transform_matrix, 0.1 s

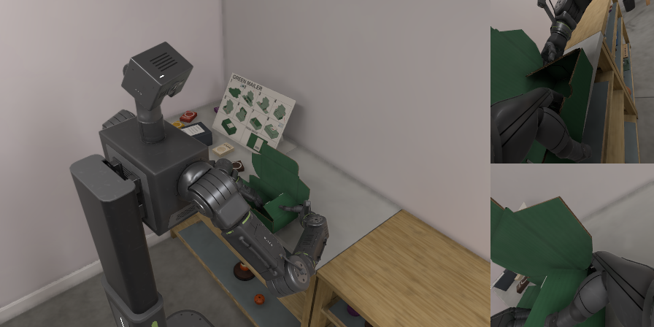R 494 -123 66, -16 96 -23, 96 9 -27, 77, tips 19 -6 103, 18 78 107, 3 89 105, -10 90 102, -22 89 85. L 406 -5 14, -1 -4 -100, -61 79 -3, 56, tips 12 -5 105, 18 -73 106, 3 -73 105, -10 -74 102, -24 -76 91. Base. Camera -383 -779 1053, 57 57 -59, 71 -70 0
right matrix: 0.239 0.958 -0.158 0.494 0.261 0.093 0.961 -0.123 0.935 -0.270 -0.228 0.066; gripper: 0.077; thumb: 0.019 -0.006 0.103; index: 0.018 0.078 0.107; middle: 0.003 0.089 0.105; ring: -0.010 0.090 0.102; little: -0.022 0.089 0.085
left matrix: -0.794 -0.608 -0.008 0.406 -0.607 0.794 -0.041 -0.005 0.031 -0.028 -0.999 0.014; gripper: 0.056; thumb: 0.012 -0.005 0.105; index: 0.018 -0.073 0.106; middle: 0.003 -0.073 0.105; ring: -0.010 -0.074 0.102; little: -0.024 -0.076 0.091
base: 0.000 0.000 0.000

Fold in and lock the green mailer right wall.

right matrix: 0.242 0.959 -0.150 0.492 0.349 0.058 0.935 -0.120 0.905 -0.278 -0.321 0.054; thumb: 0.016 -0.006 0.103; index: 0.018 0.077 0.107; ring: -0.011 0.090 0.102; little: -0.024 0.088 0.086
left matrix: -0.796 -0.605 -0.031 0.406 -0.604 0.796 -0.033 -0.004 0.044 -0.008 -0.999 0.007; gripper: 0.059; thumb: 0.011 -0.004 0.105; middle: 0.004 -0.080 0.107
